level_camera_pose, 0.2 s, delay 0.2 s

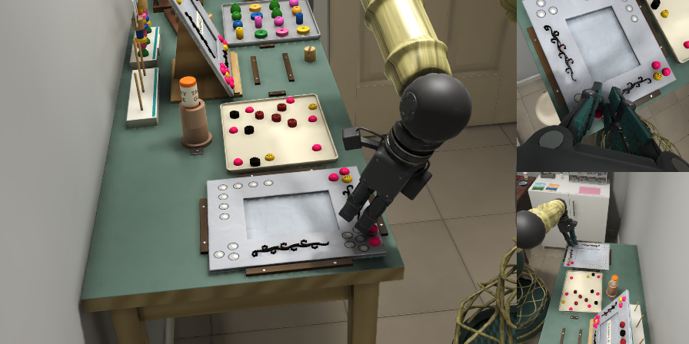R 115 647 783, -34 91 24, 58 0 81, 15. Camera 1510, -4 58 81, 100 6 0
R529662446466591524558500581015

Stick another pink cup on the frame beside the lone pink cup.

R529663446466591524558500581013
